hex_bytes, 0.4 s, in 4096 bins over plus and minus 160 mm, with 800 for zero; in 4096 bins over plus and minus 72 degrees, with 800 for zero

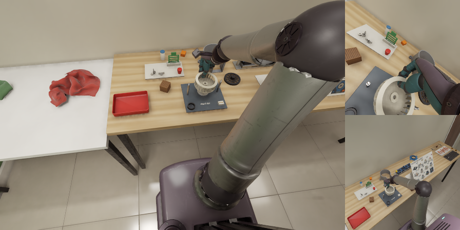R 147 548 565, -7 99 -8, -13 7 99, 0, tips 14 37 124, 24 50 125, 7 54 125, -10 43 56, -22 42 51. Base. Camera 645, 0 86 52, 100 0 0

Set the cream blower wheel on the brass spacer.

81B81483F81A7C0806FFF800800800800800800800800800800800800800800800800800800
